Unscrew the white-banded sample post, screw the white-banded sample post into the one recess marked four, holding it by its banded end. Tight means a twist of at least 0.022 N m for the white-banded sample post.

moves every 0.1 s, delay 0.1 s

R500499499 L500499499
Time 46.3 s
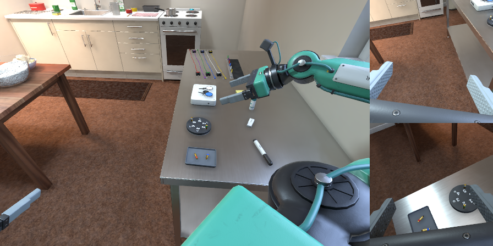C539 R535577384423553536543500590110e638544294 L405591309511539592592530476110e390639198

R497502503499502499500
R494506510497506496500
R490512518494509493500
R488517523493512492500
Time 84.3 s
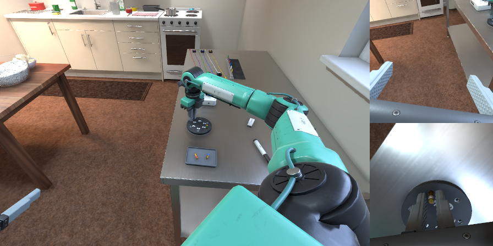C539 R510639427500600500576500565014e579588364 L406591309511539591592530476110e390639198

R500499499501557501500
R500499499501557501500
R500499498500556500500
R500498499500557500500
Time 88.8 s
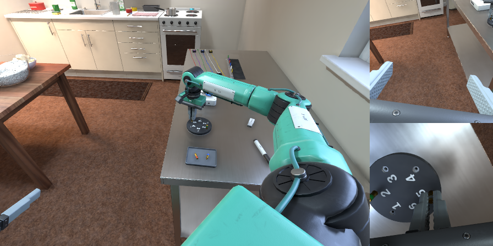C539 R510639427500600500410500543007e580583365 L406591309511539591592530476110e390639198

R500499498500443500500
R501499498499444499500
R501499498499452499500
R501499498500472499500
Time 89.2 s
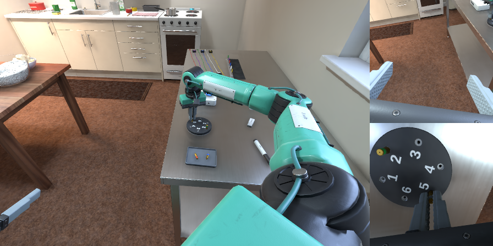C539 R510639427500600500407500463007e580582365 L406591309511539591592530476110e390639198

hold
hold
R501499498500501500507
hold
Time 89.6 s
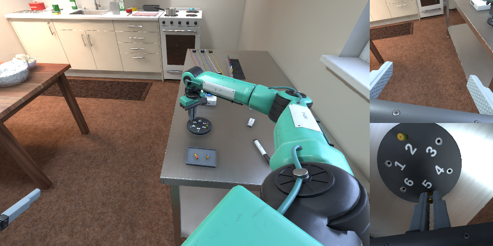C539 R510639427500600501419500441007e581582365 L406591309511539591592530476110e390639198

hold
hold
R500499499500502500500
R500499499500519500500
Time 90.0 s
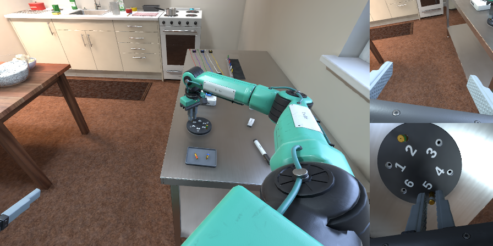C539 R510639427500600501419500442014e581582365 L406591309511539591592530476110e390639198

R500499499500540500500
R500498499500553500500
R500498499500556500500
R500498499501557500500
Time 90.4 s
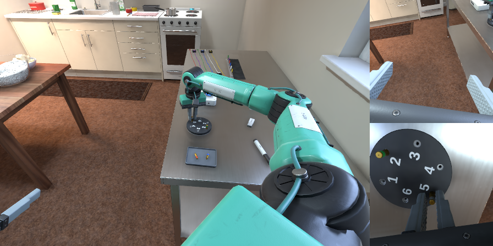C539 R510639427500600500401500486014e580583365 L405591309511539591592530476110e390639198

R500499499501556501500
R499499499501557501500
R500498498500556501500
R499498498500557500500
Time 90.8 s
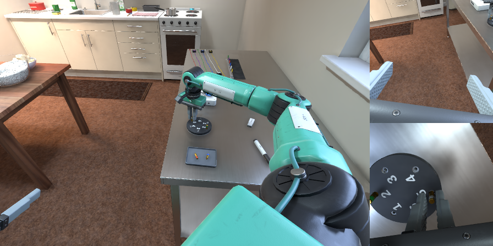C539 R510639427500600500422500563014e580584365 L406591309511539591592530476110e390639198

R500498499501556500500
R500499499501557500500
R501499499501557501500
R500499499500557501500
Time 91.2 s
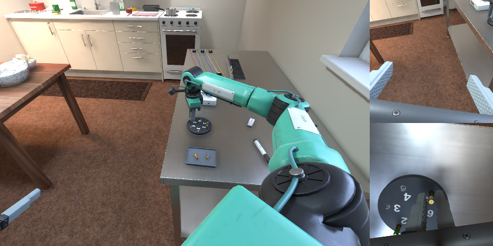C539 R510639427500600500493500600014e580585365 L406591309511539591592530476110e390639198

R500498499500557501500
R500498498500557500500
R500498498501556500500
R500499499501557500500
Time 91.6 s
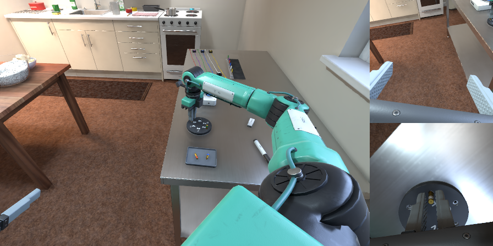C539 R510639427500600500568500573014e580587364 L406591309511539591592530476110e390639198

R500499499501557500500
R500498499500557500500
R500499498500556501500
R500499499501557501500
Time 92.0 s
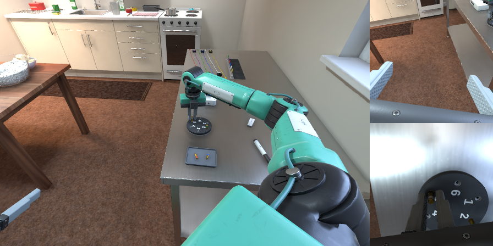C539 R510639427500600500600500500014e579588364 L406591309511539591592530476110e390639198

R500499499501557500500
R499498499500557500500e494510499
R500498499500557500500
R500498499500557500500
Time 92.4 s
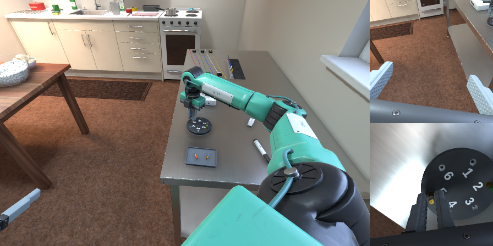C539 R510639427500600500567500426014e578591363 L405591309511539591592530476110e390639198

R500498499501557500500
R500499498501556501500
R500499498501555501500
R500498499500538500500
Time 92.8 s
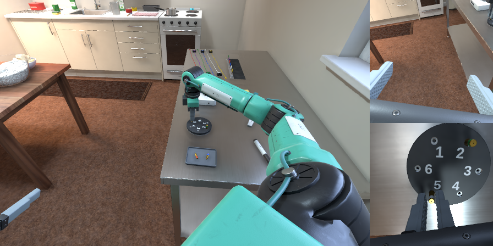C539 R510639427500600500491500400014e578593363 L406590309511539591592530476110e390638198

R500499499500517500500
hold
hold
R500498498500499500493
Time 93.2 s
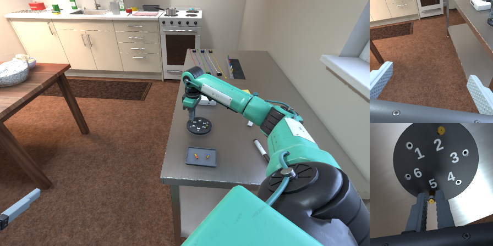C539 R510639427500600500458500409014e577595362 L406590309511539591592530476110e390638198

hold
R500498499500500500500
hold
R500498499500499500497
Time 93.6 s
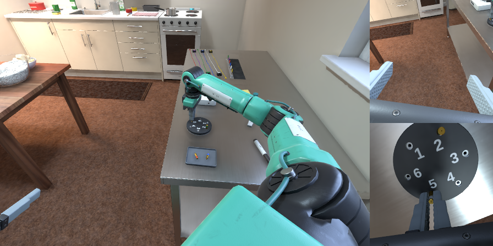C539 R510639427500600500459500409007e577595362 L406590309511539591592530476110e390638198

R500498499500482500500
R500498499500460500500
R500498499500446499500
R500498499500444499500
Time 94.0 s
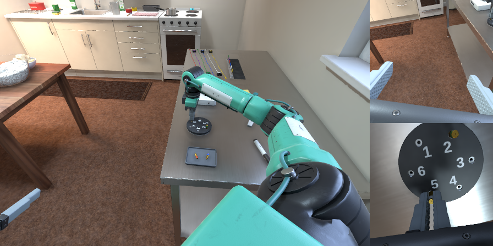C539 R510639427500600500485500401007e578594363 L406590309511539591592530476110e390638198

R500498499500443500500
R500498499500443500500
R500498499500443499500
R500498499500444499500
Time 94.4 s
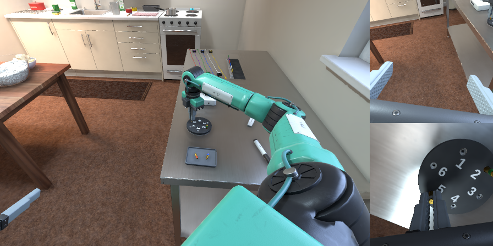C539 R510639427500600500562500422007e578591363 L405590309511539591592530476110e390638198

R500498499500443500500
R500499499500443500500
R500499499500443500500
R500499499500444500500
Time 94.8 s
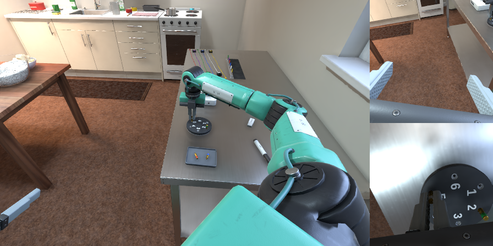C539 R510639427500600500600500492007e579589364 L405590309511539591592530476110e390638198

R500499499500444500500
R500499499500443499500
R500499499500443499500
R500499499500443500500
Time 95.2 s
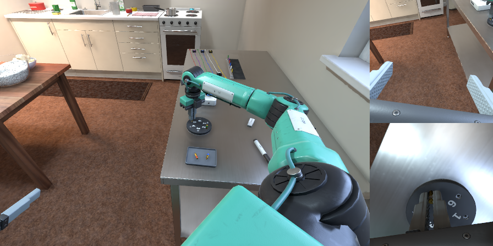C539 R510639427500600500574500568007e579587364 L405590309511539591592530476110e390639198

R500499499500443500500
R500499499500444499500
R500499499500444499500
R501499499500444500500
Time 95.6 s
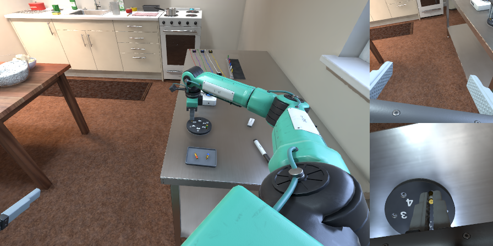C539 R510639427500600500500500600007e580585365 L405590309511539591592530476110e390639198

R501499498500443500500
R501499498500443499500
R500499498500443499500
R500499499500443499500
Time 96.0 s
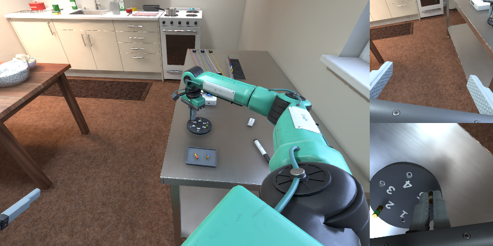C539 R510639427500600500427500568007e581584365 L406591309511539591592530476110e390638198

R500499498500444499500
R500499498500443499500
R501499498500443499500
R501499498500444499500
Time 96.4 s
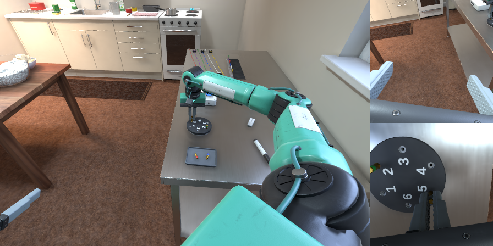C539 R510639427500600500400500493007e581583365 L406590309511539591592530476110e390638198

R501499498500463499500
R501499498500484499500
hold
hold
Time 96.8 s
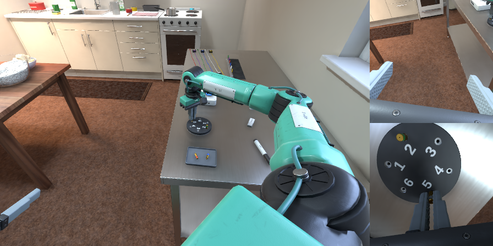C539 R510639427500600501419500442007e581582365 L406590309511539591592530476110e390638198

R501499498500500500507
hold
hold
hold
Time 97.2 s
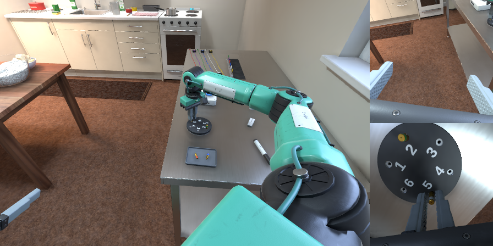C539 R510639427499600500419500441014e581582365 L406590309511539591592530476110e390638198

R500499499500502499500
R500499499500519500500
R500498499500541500500
R500498499500554500500
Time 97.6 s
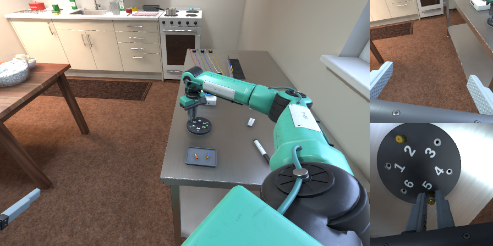C539 R510639427500600500414500450014e581582365 L405590309511539591592530476110e390638198

R499498499500556500500
R500499499501556501500
R500499499501556501500
R500498499501557501500
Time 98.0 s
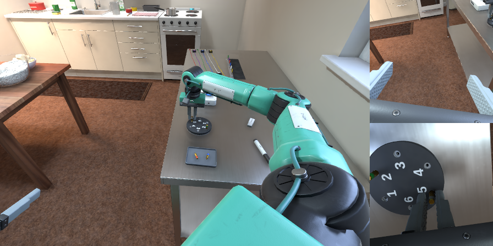C539 R510639427500600500404500527014e580583365 L406590309511539591592530476110e390638198

R499498498500556500500
R500499498500556500500
R500499499501556500500
R500498499501557501500
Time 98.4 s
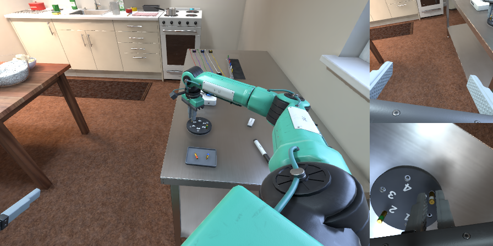C539 R510639427500600500454500589014e580585365 L406590309511539591592530476110e390638198

R500498498501557501500
R501498499500556500500
R500498499500556500500
R499499499501557500500
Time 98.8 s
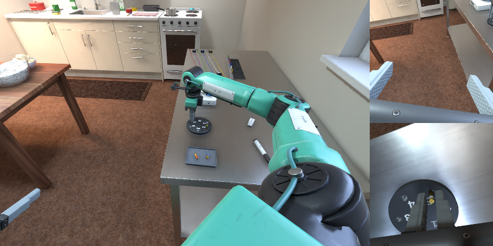C539 R510639427500600500534500594014e580586364 L406590309511539591592530476110e390638198

R500499499501557501500
R500499499501557501500
R500498499500556500500
R500498498500557500500
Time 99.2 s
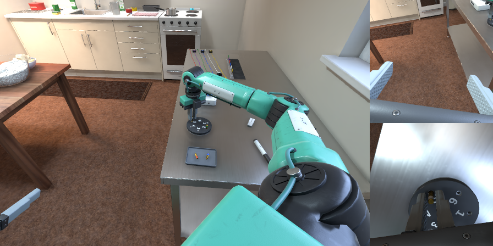C539 R510639427500600500592500539014e580587364 L406590309511539591592530476110e390638198

R500499498500557500500
R500499499501557500500
R500499499501556500500
R500498499501556501500
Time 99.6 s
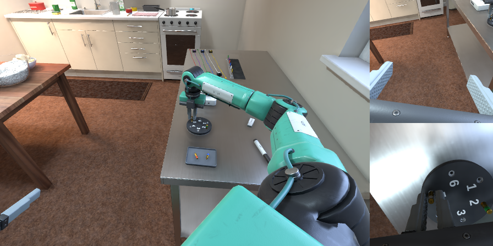C539 R510639427500600500591500459014e579589364 L406590309511539591592530476110e390638198

R500498498500557501500
R500498498500557500500
R500498499500556500500
R500499499501557500500e495510498
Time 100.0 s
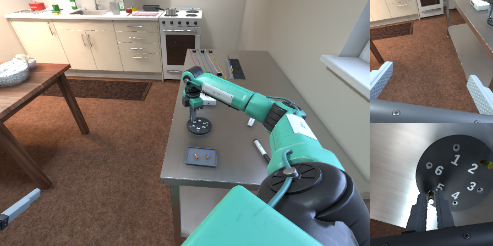C539 R510639427500600500533500406014e578591363 L406590309511539591592530476110e390638198

R500499499501556500500
R500499498500539500500
R500498499500516501500
hold
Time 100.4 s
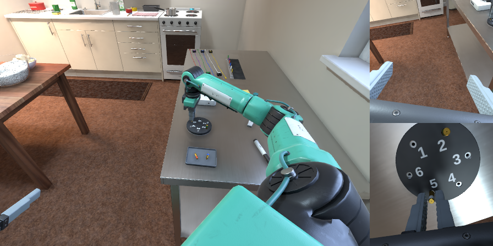C539 R510639427500600500461500408014e577594363 L406591309511539591592530476110e390639198

hold
R500499499500500500493
hold
hold
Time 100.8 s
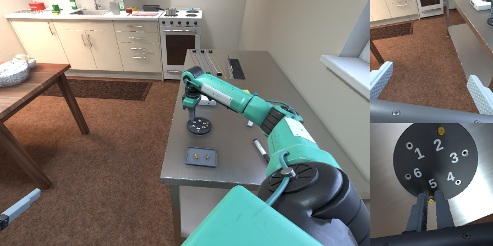C539 R510639427500600500459500409007e577595363 L406591309511539591592530476110e390639198

hold
R500499499500498500497
R500499499500481499500
R500499499500460499500
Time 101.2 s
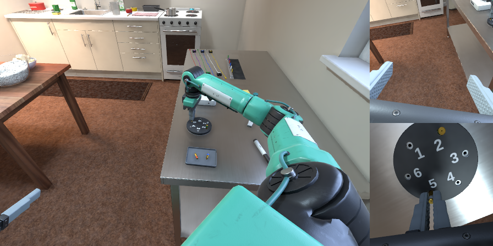C539 R510639427500600500462500408006e577595363 L406591309511539591592530476110e390639198

R500499499500447500500
R500499499500444500500
R501499499500443499500
R501499499500444499500
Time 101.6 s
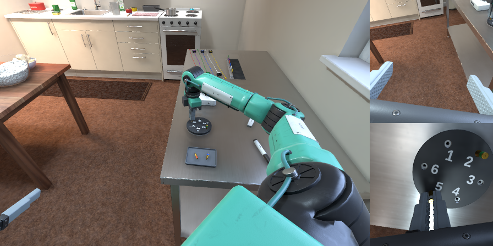C539 R510639427500600500536500407006e578592363 L405591309511539591592530476110e390639198

R500499499500444500500
R500499499500443500500
R500499499500443500500
R500499499500443499500
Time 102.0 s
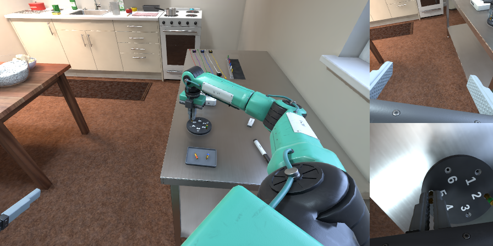C539 R510639427500600500593500462007e579590364 L406591309511539591592530476110e390639198

R500499499500443499500
R500499499500443500500
R501499499500443500500
R501499498500444500500
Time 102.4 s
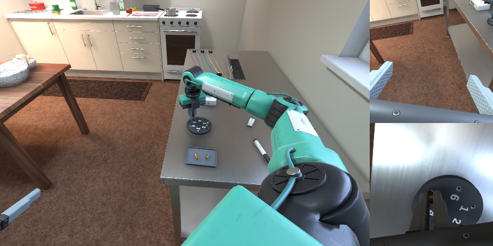C539 R510639427500600500590500543007e579588364 L406591309511539591592530476110e390639198

R500499498500443499500
R500499498500443499500
R500499498500444499500
R500499498500443499500
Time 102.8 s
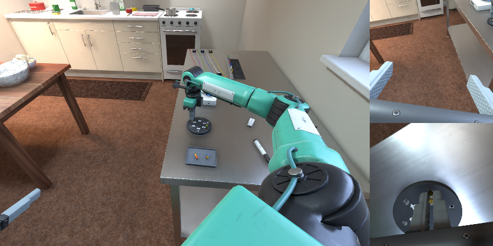C539 R510639427500600500530500595007e580586364 L406591309511539591592530476110e390639198

R501499498499444499500
R501499498499443499500
R501499498500444499500
R500499498500443499500
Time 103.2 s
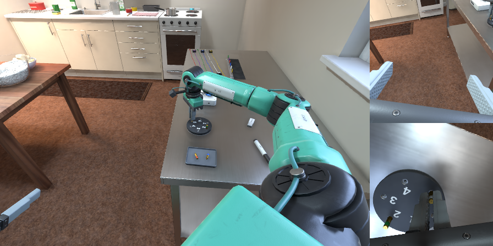C539 R510639427500600500451500587007e580584365 L406591309511539591592530476110e390639198

R500499498499443499500
R500499498499444499500
R500499498500444500500
R501499498500443500500
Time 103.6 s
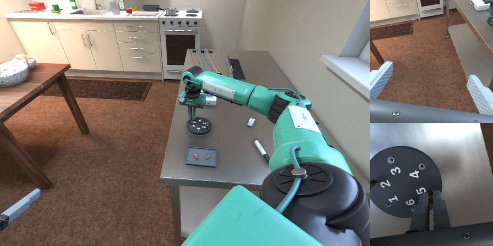C539 R510639427500600500403500523007e580583365 L406591309511539591592530476110e390639197

R501499498500443499500
R501499498500445499500
R501499499499462499500
R501499499499483499500
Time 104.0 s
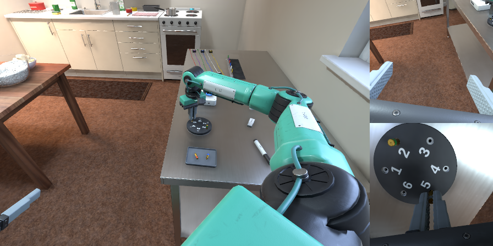C539 R510639427499600501415500447007e581582365 L406591309511539591592530476110e390639198

hold
hold
R501499498500501500507
hold
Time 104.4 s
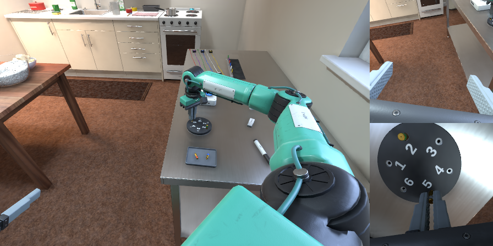C539 R510639427500600500419500441007e581582365 L406591309511539591592530476110e390639198

R501499498500500499500
hold
R499499499501501500500
R499499499501518500500
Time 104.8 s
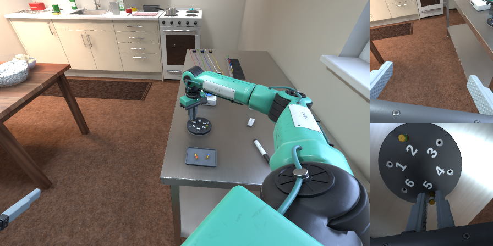C539 R510639427500600500419500441014e581582365 L406591309511539591592530476110e390639198

R500498499500538500500
R500498499500551500500
R500499499501554501500
R500499499501554501500
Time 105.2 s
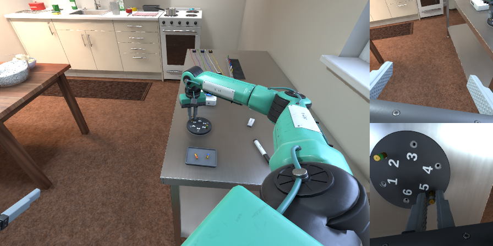C539 R510639427500600500400500493014e580583365 L405591309511539591592530476110e390639198

R500498499500554501500
R500498498500554500500
R500498498500554500500
R500499499501554500500
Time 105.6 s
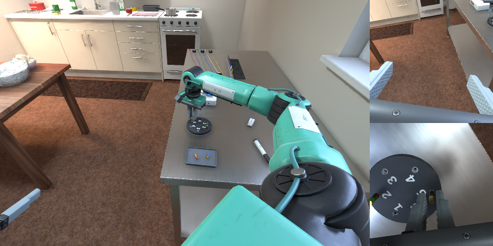C539 R510639427500600500424500565014e580584365 L405591309511539591592530476110e390639198

R500499499501554501500
R499498499501554501500
R500498499500554500500
R500499498500554500500
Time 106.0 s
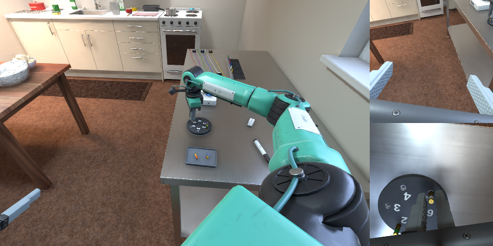C539 R510639427500600500492500600014e580585364 L405591309511539591592530476110e390639198

R500499499501554500500
R500498499501554500500
R500498499501554501500
R500498499501554501500
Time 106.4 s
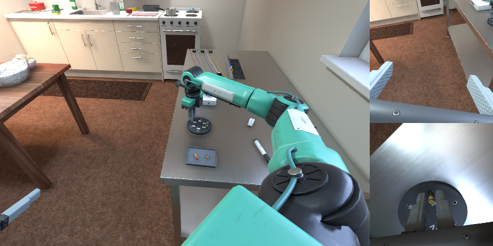C539 R510639427500600500565500576014e579586364 L406591309511539591592530476110e390639198

R500499498500554500500
R500498499500554500500
R500499499500554500500
R500499498501554500500
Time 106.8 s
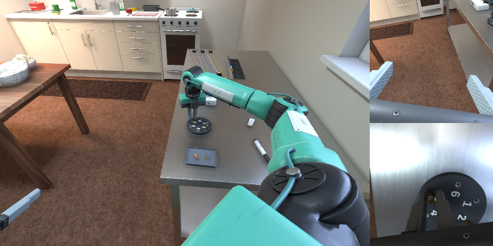C539 R510639427500600500600500508014e579588364 L406591309511539591592530476110e390639198

R500499498501553500500
R500498499501554501500
R500498499501553501500
R500499499500536500500
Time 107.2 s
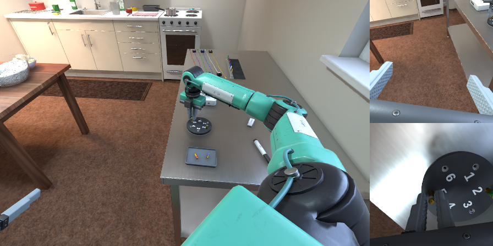C539 R510639427500600500576501435014e579590364 L406591309511539591592530476110e390639198

R500499499500515500500
R500498499500503500500
hold
R500498498500500500493
